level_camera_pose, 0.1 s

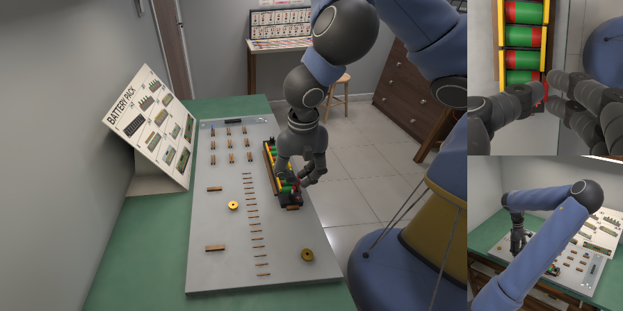R 149 424 406, 12 99 12, 99 -13 6, 0, tips 0 -11 176, 15 11 178, -15 11 178. Base. Camera 1332, -3 64 77, 100 5 0
R537606352512599512599487506000t500500500i500500500m500500500 B500500500

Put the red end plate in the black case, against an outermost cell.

R537607351512599511599488506001t500508496i500495497m500495497
